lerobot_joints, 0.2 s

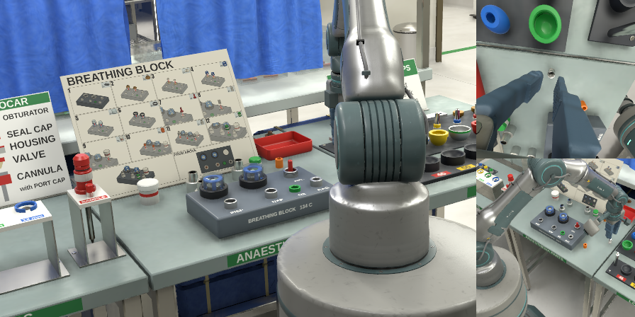R joints 23 44 90 1 46 -110, 591 -239 69, 0 1 -100, -100 7 1, 24. Torso joints 161. Base. Camera -941 559 673, 89 -31 -34, -35 -93 -6
{"j1.pos": 23.2, "j2.pos": 44.0, "j3.pos": 89.8, "j4.pos": 0.5, "j5.pos": 46.4, "j6.pos": -109.8, "grip.pos": 26, "t1.pos": 160.6, "forward.pos": 0.0, "left.pos": 0.0, "turn_left.pos": 0.0}

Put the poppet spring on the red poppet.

{"j1.pos": 23.3, "j2.pos": 45.8, "j3.pos": 89.9, "j4.pos": 0.1, "j5.pos": 44.1, "j6.pos": -109.7, "grip.pos": 26, "t1.pos": 160.6, "forward.pos": -0.1, "left.pos": -0.1, "turn_left.pos": 0.0}
